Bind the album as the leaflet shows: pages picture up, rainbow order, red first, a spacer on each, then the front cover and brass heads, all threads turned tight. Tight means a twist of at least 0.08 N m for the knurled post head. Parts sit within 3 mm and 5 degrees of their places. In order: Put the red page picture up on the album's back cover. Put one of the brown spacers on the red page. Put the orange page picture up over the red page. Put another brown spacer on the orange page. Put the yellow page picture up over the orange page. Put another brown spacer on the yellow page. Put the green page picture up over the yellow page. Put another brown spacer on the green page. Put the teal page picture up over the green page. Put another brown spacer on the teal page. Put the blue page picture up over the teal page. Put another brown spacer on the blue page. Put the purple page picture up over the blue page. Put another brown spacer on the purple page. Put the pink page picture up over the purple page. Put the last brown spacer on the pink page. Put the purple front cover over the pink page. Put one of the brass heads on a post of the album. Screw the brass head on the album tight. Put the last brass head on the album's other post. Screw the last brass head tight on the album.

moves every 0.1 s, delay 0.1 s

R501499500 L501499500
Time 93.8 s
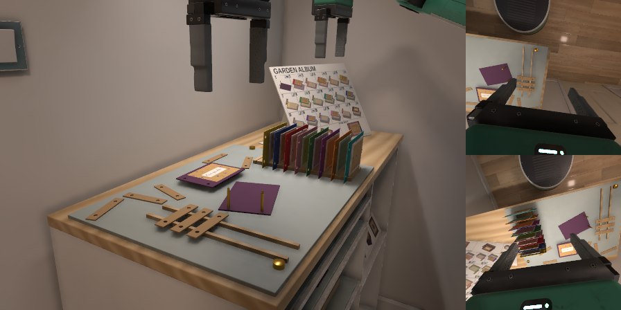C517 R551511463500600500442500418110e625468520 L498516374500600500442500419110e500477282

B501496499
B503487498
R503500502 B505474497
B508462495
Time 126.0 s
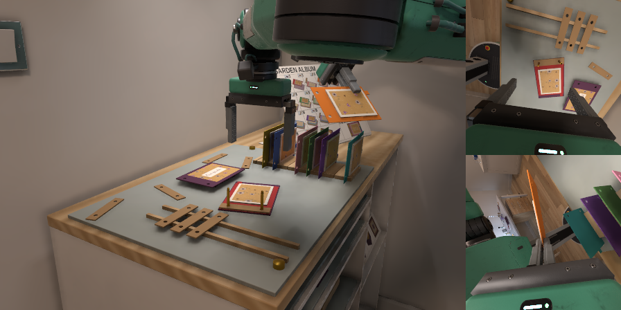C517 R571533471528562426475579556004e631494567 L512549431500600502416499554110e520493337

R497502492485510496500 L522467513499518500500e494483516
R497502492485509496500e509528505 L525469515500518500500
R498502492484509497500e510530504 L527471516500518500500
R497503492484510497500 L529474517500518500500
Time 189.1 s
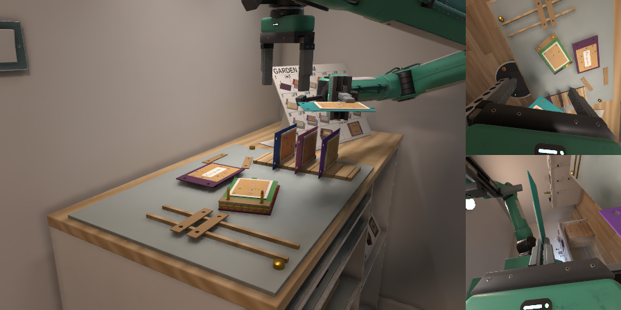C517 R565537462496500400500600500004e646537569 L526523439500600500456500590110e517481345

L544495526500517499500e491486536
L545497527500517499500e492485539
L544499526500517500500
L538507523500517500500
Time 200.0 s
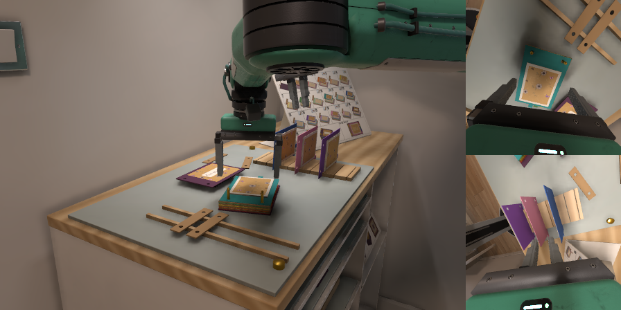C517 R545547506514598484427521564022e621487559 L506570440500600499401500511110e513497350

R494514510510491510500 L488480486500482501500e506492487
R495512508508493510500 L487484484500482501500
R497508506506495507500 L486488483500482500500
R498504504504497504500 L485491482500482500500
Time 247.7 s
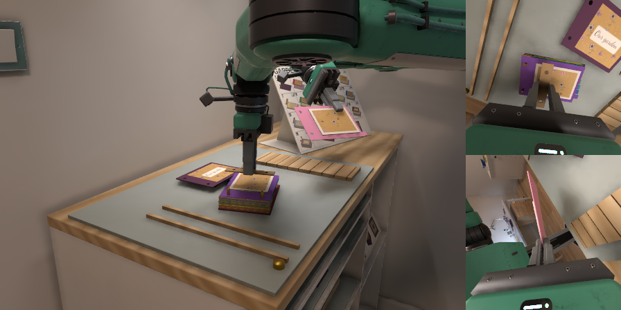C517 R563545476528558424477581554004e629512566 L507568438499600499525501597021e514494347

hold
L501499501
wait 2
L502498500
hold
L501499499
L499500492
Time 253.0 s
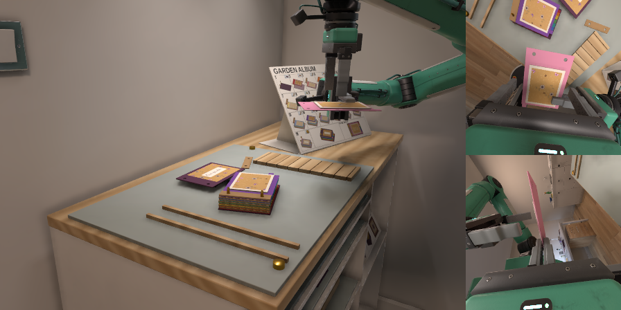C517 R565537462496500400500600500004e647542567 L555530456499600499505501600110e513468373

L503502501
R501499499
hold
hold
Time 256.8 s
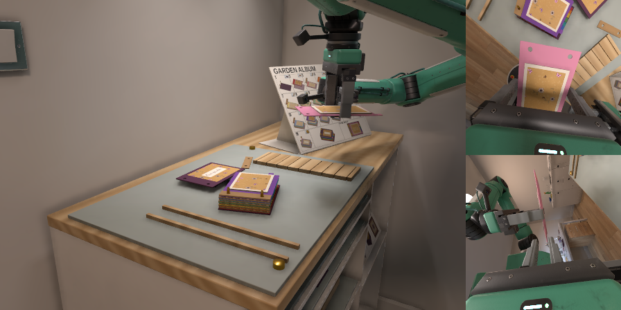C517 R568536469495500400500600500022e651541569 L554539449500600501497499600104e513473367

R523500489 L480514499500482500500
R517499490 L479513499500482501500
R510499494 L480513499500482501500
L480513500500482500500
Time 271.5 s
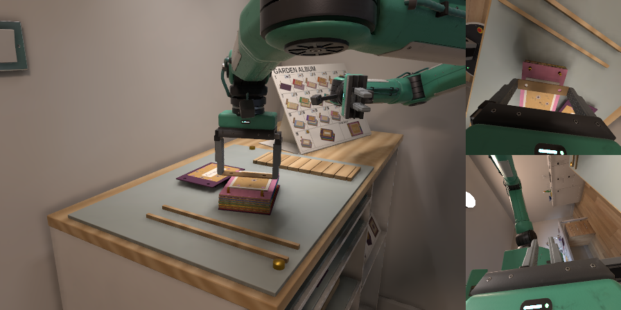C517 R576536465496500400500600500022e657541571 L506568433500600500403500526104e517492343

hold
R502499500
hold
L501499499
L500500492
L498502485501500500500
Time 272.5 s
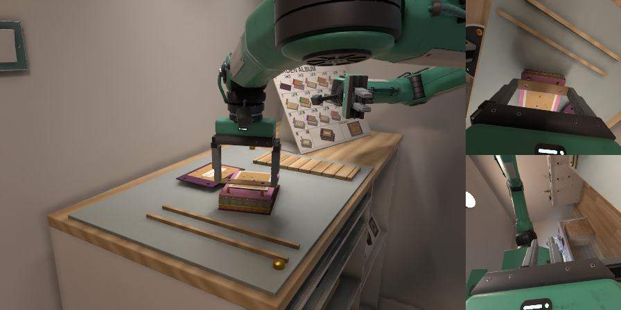C517 R576537465496500400500600500022e657541571 L504571427500600501404500526104e519494336

L501508501
L501507500
L501504500
hold
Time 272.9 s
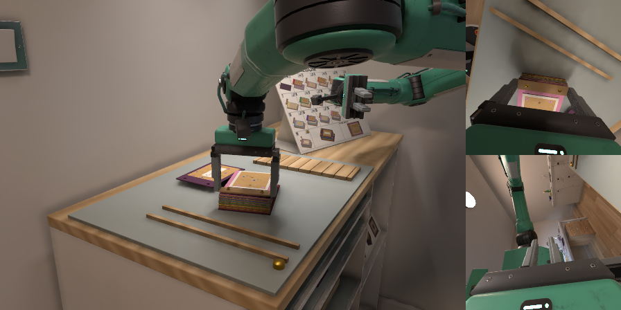C517 R576537466496500400500600500022e657541571 L504575426500600501404500527104e519494337

hold
L502499500500500500510
hold
hold
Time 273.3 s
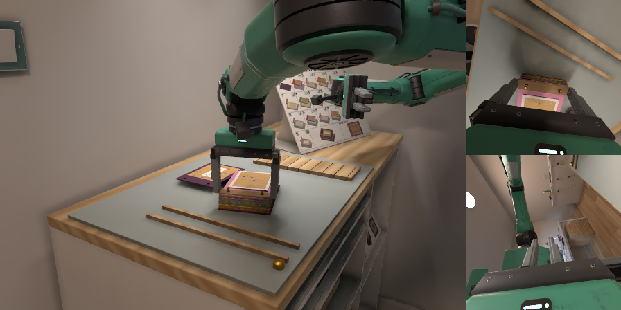C517 R576537465496500400500600500022e657541571 L504576426500600501404500526110e519494337

hold
L501497500
L500491502
L497484507500501500500
L489480521500505501500
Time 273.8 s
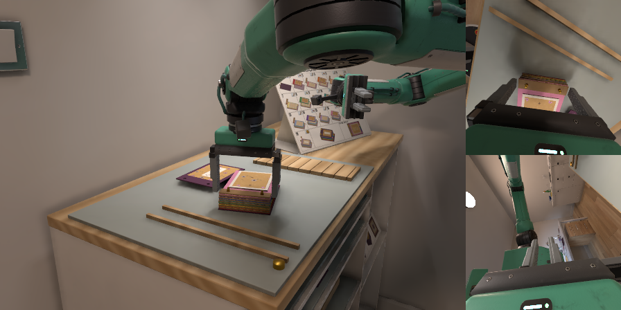C517 R576537465496500400500600500022e657541571 L504575426501600501404500526110e519494337

L480482535500508501500
L476488542499509500500e481490546
L475494544499509500500e483490548
L475499544500509500500e485496550
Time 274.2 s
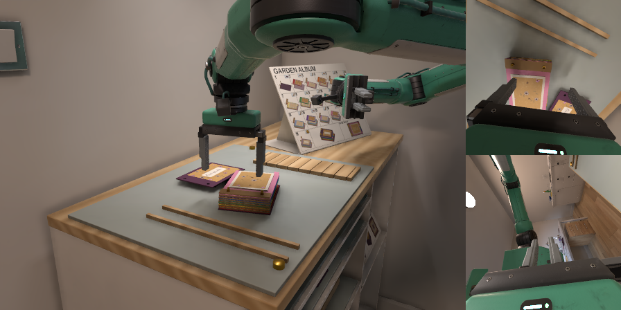C517 R576537466496500400500600500022e657541571 L496568440500600501407500536110e514490350

L475504543500509501500e487503550
L477511539500509501500e490506547
L481514533500508501500
L487512523500505501500
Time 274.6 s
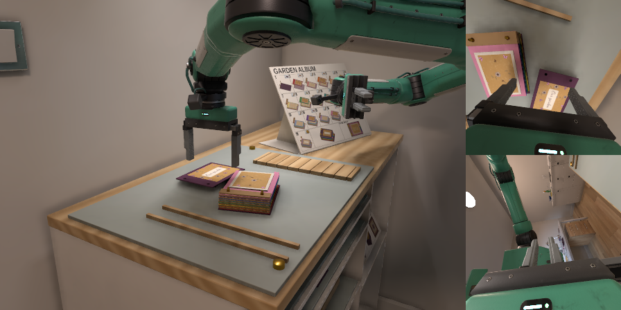C517 R576537466496500400500600500022e657541571 L485570458501600500413501549110e508490371

L493507512501503501500
L497502505
L499500501
hold
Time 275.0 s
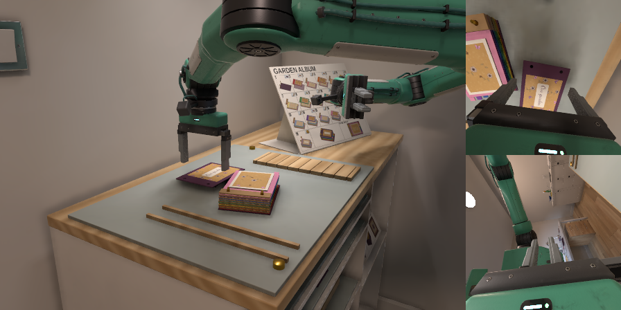C517 R576537466496500400500600500022e657541571 L481574466500600500416500554110e507493379

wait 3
L501499500
hold
hold
L501502500498500498500
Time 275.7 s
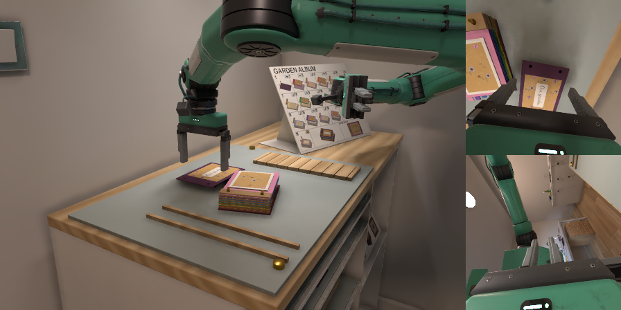C517 R576537466496500400500600500022e657541571 L481574466500600500416500553110e507493379

L500506500496500495500
L500511501496501494500
L500513500497501494500
L502512500498500497500
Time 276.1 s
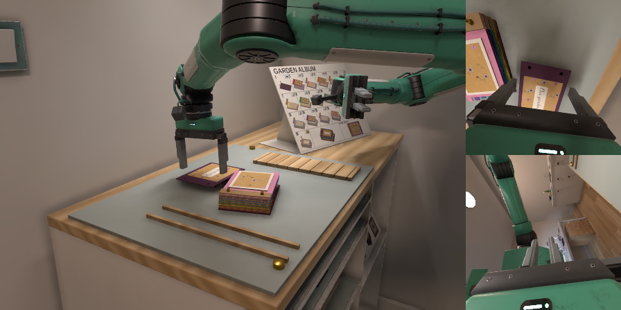C517 R576537466496500400500600500022e657541571 L480578466507600495416508554110e507495383

L503509499
L504505498500500500500
L503500498
L502499499
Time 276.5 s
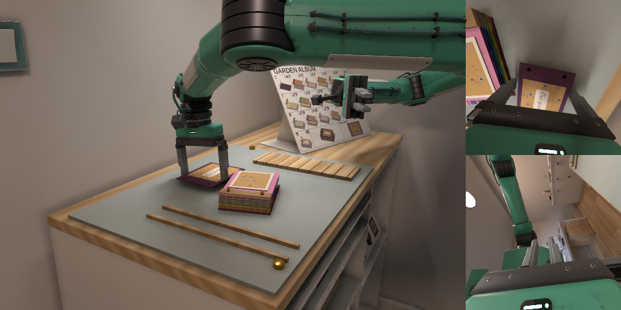C517 R576537466496500400500600500022e657541571 L481581466509599494416511554110e507498385

L502499499501500501500e500497502
R501499500 L502500499501500502500e500496502
L501499500501500503500
L501500499501500502500
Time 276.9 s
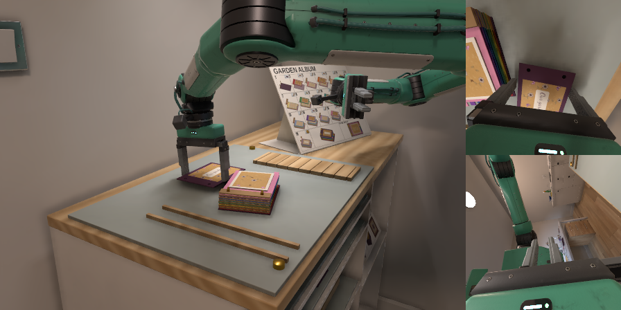C517 R576536466496500400500600500022e657541571 L482582465507600495416509554110e507496385

L501500499501500502500
L502501500502500502500
L502501500502500503500
L501501499502500504500
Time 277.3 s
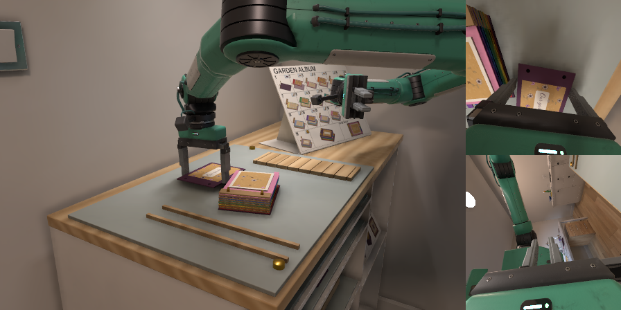C517 R576537466496500400500600500022e657541571 L482582465504600497416505554110e507496383

L501500500502500503500
hold
hold
hold
L502499500500500501493
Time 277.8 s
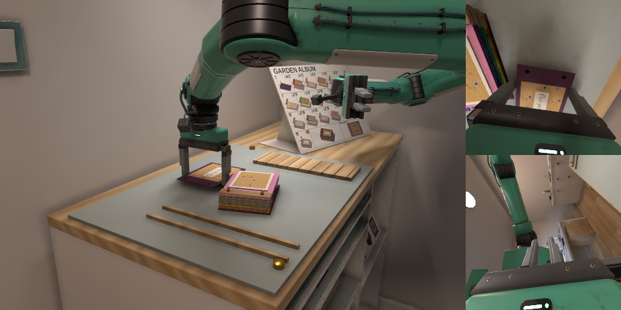C517 R576537466496500400500600500022e657541571 L481583465501600500416501554110e507496381

hold
L501499499
hold
L501497500500500500493
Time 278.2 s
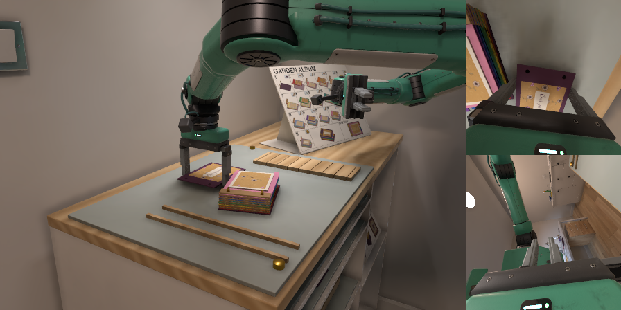C517 R576537466496500400500600500022e657541571 L482583465500600500416500554109e507496381

L501490500500500500504
L502479500
L504466497500497500500
L507457494500495500500
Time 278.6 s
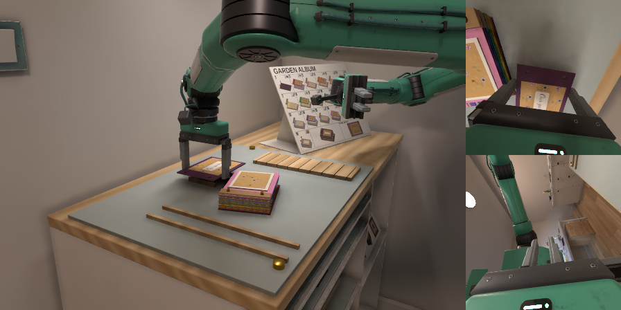C517 R576537466496500400500600500022e657541571 L482577465500600500416500554109e507494380

L516457487500493500500e504480483
L525464478500492500500e506481474
L533476471500491500500e507490467
L538486467500491499500e508496465
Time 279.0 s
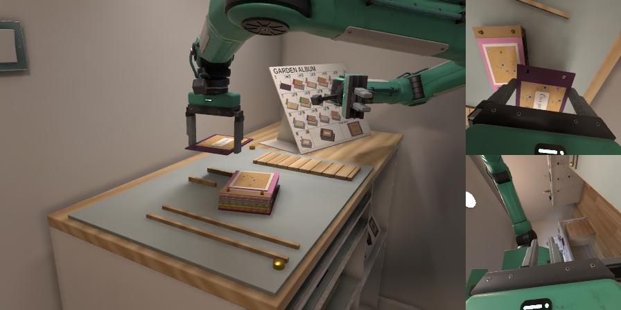C517 R576537466496500400500600500022e657541571 L490560458499600500410499544109e509486370

L539493466500492499500e509499465
L537499468500492500500e509503468
L527515476500492500500e506507479
L517527486500493499500
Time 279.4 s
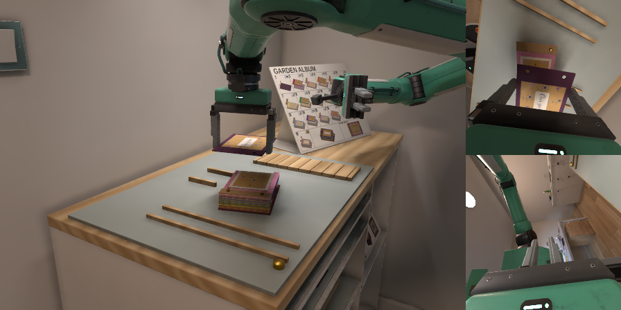C517 R576536465496500400500600500022e657541571 L505559444499600501405499532109e513485354

L509525493500496499500
L505517497499497500500
L503508499
L503502499
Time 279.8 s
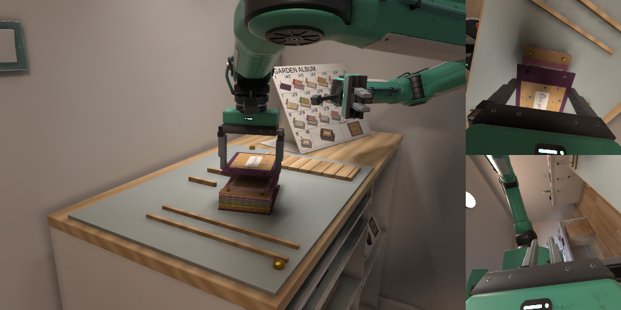C517 R576537466496500400500600500022e657541571 L508569441500600500403500526109e514489351

hold
L501499500
hold
hold
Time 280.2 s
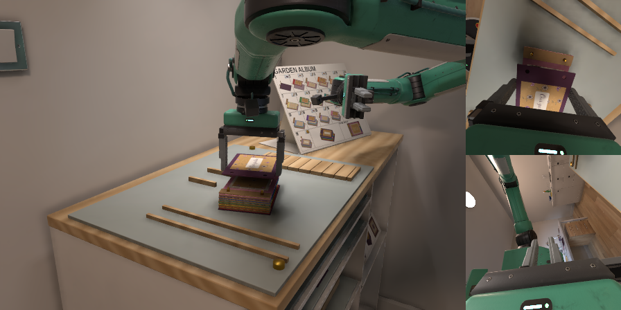C517 R576536465496500400500600500022e657541571 L508569441500600500403500526109e514489351

hold
L500500492
L498502485500501500500
L497505483
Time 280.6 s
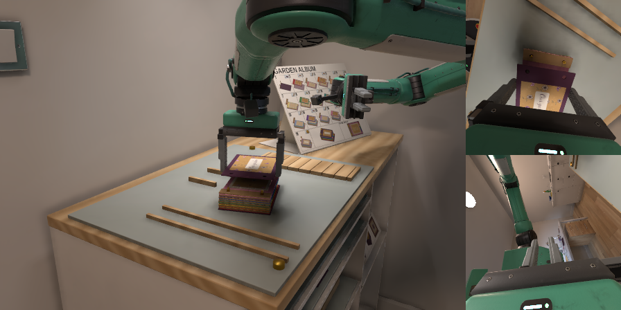C517 R576537466496500400500600500022e657541571 L508570439500600500403500526109e514490350

L497507486500501500500
L499509492
L500509498
L501508500
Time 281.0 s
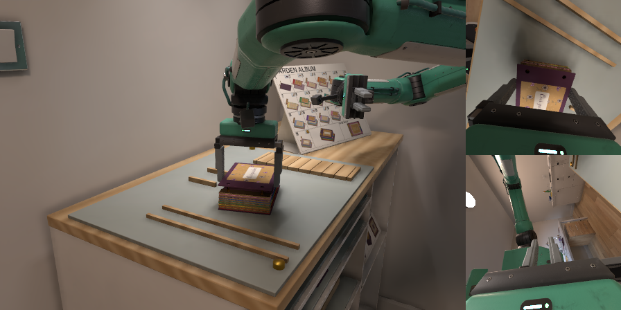C517 R576537465496500400500600500022e657541571 L506573434500600500404500527109e516492345

L501507500
hold
hold
hold
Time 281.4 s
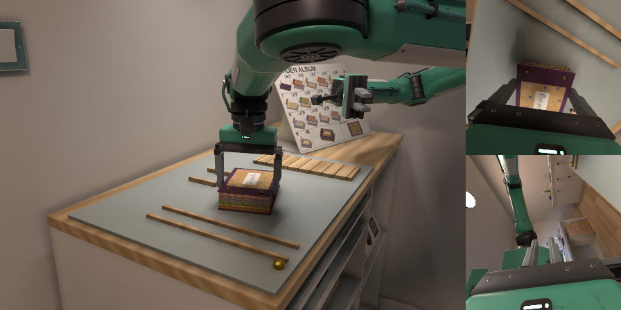C517 R576537466496500400500600500022e657541571 L506576434500600500404500527109e515493345

L502499500500500500510
hold
L501496500
L501491500e500494501
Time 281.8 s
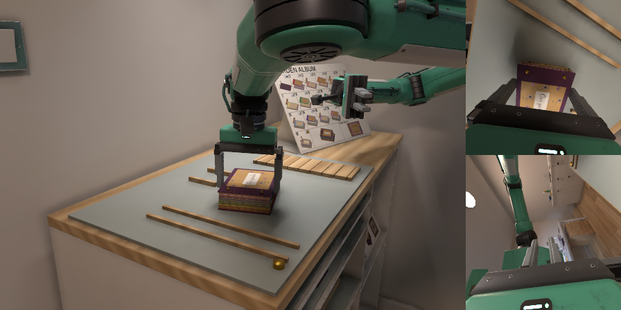C517 R576537466496500400500600500022e657541571 L506576434500600500404500527110e515493345

L501488500
L502489500
L501492500
L501496500
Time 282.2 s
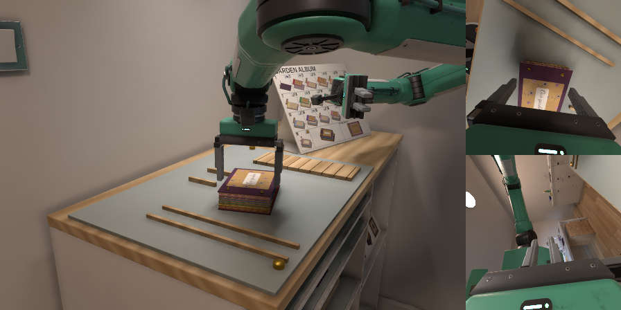C517 R576537466496500400500600500022e657541571 L506572434500600500404500527110e516491345

hold
hold
L503497492500499500460
L504494482500497500460
L506490468500495500460
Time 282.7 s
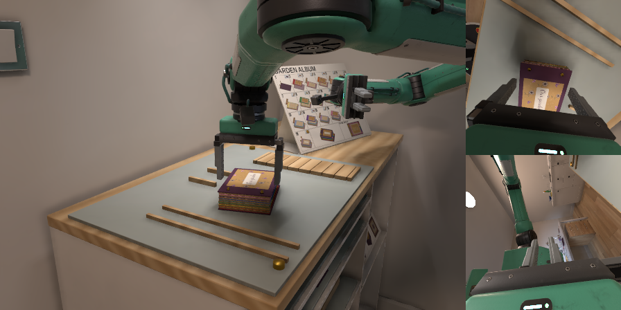C517 R576537466496500400500600500022e657541571 L506571433500600500404500526107e516491343

L508488457500493500460
L510490451500492500467
L510494450499492500500
L509499450499493500500
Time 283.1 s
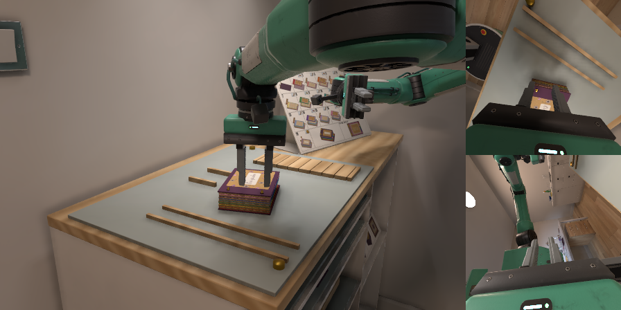C517 R576536465496500400500600500022e657541571 L509567415500600500401500517034e527496325

L509503451500493500500
L510507451500492500500
L510510451499492500500
L509513456499493500500e540522475
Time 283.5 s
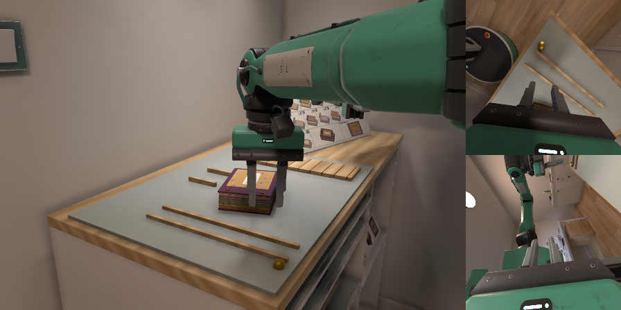C517 R576537466496500400500600500022e657541571 L512569393500600501400500505034e545505306

L507513463499494500500e534518481
L505509475500496500500e523510489
L504506485499497500500e513506494
L502502493e505501497
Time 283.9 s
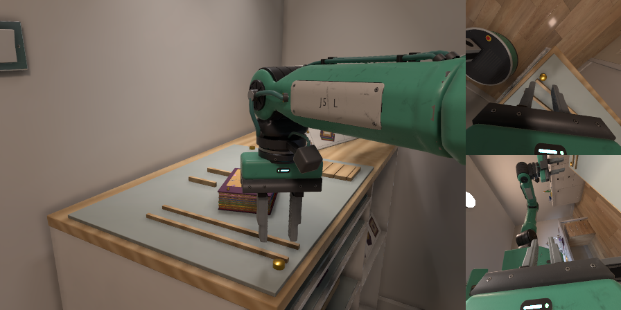C517 R576537465496500400500600500022e657541571 L515574377500600500400500496034e561512296

Le500500500
hold
hold
hold
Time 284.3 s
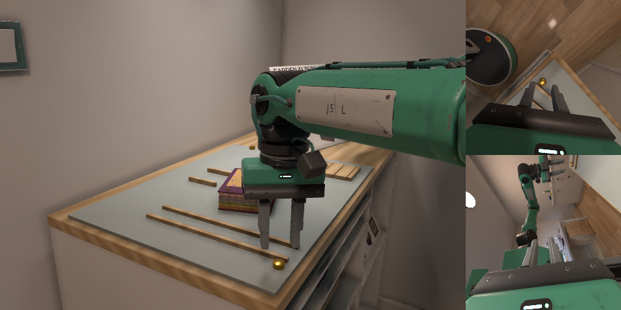C517 R576537466496500400500600500022e657541571 L515575376500600499400500495034e562513296

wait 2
L502505501501500500500
L502512502
L502516502
L501517501
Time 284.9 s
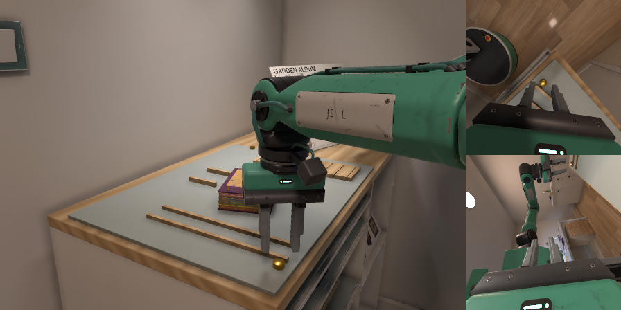C517 R576537465496500400500600500022e657541571 L515578376500600500400500495034e562513296

L501514500
L502509500
hold
hold
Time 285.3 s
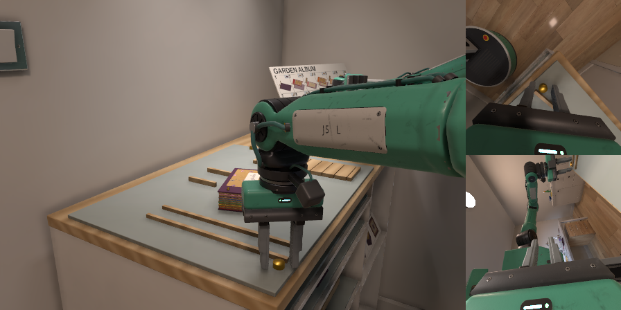C517 R576537465496500400500600500022e657541571 L515584376500600500400500495034e561512296

hold
L501499501500500500478
hold
L501499500
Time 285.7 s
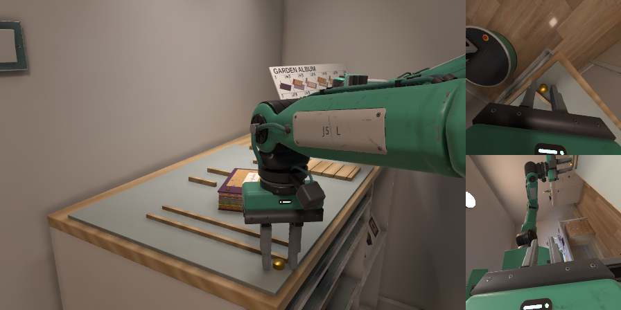C517 R576536465496500400500600500022e657541571 L516585376501600500400501495021e560512296

hold
L500494500
L500485500500500501492
L499478507500496501500
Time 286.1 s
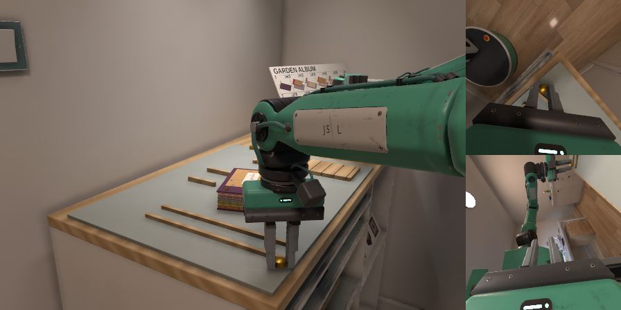C517 R576537465496500400500600500022e657541571 L515583376500600500400500495019e561512296

L498476518500490500500
L496477526500485500500
L495480530500482500500
L495483532500481500500
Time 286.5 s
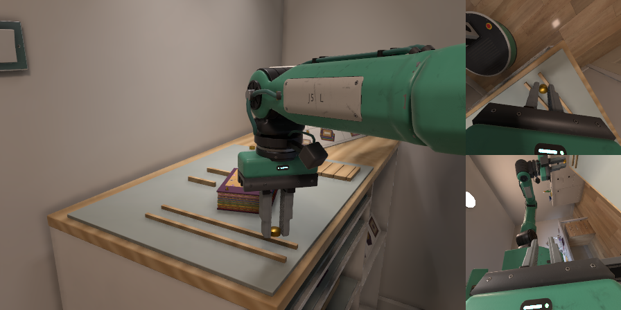C517 R576537466496500400500600500022e657541571 L514573384500600500402500478018e555510299

L495485533500481500500
L495487533500482500500
L495490534500481500500
L494492535501481501500
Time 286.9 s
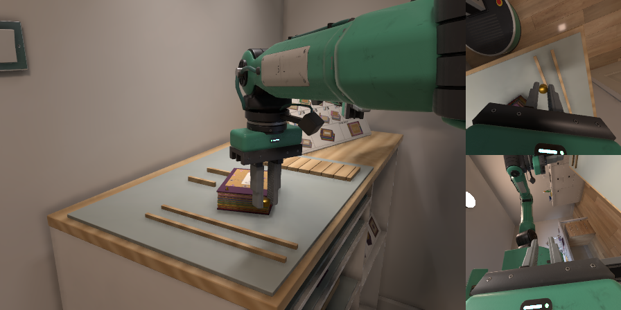C517 R576537465496500400500600500022e657541571 L511568399500600500413500451018e541503309

L494494535501481501500
L495497535500481500500e472484532
L495499535500481500500e473483535
L495502534500482501500
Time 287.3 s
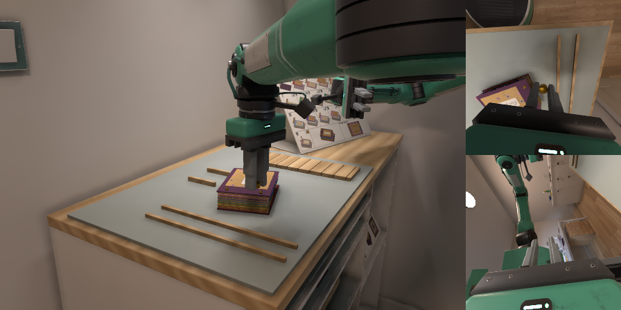C517 R576536465496500400500600500022e657541571 L508566414500600500430500428018e529497322

L495504531500484501500
L497504525501487500500
L499502516501491500500
L500500508500495500500
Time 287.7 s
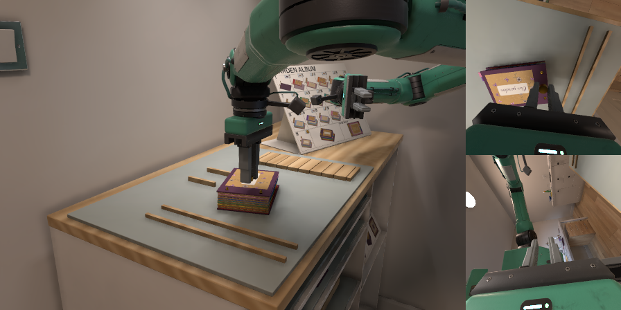C517 R576537466496500400500600500022e657541571 L506568426500600500448500414018e520493336

L500499504
hold
hold
hold
hold
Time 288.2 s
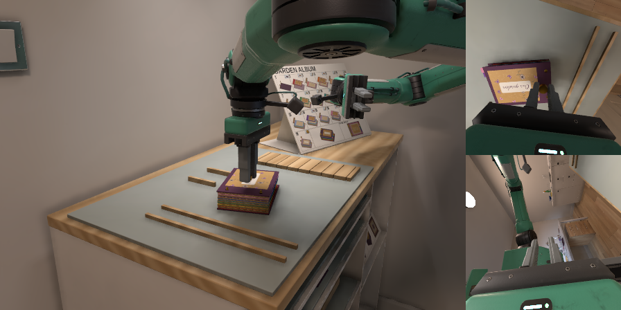C517 R576537466496500400500600500022e657541571 L506569428500600500451500413018e519492338

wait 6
L509501496
L516503492501499501500
L517505491
L514506492
